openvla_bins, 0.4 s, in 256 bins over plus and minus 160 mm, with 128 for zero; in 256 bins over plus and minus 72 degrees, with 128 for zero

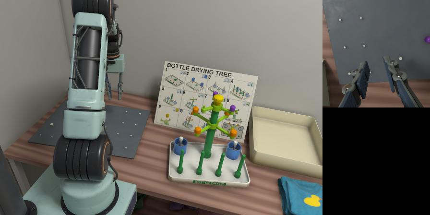R -207 -57 1106, -4 83 56, -100 -2 -4, 30. Base. Camera 747, 5 -82 -57

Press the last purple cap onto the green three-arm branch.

58 152 151 128 114 119 55 128 128 128
